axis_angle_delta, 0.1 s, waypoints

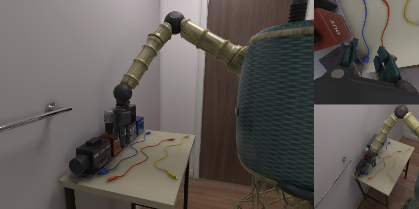R 703 -75 138, 8 -3 -100, -80 60 -8, 54. Base. Camera 310 733 495, 25 -95 -20, -97 -26 0

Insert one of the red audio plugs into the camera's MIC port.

position: 0.1 2.8 -6.6; rotation: 0.04 -0.14 0.99 4.7
base: 0.0 0.0 0.0
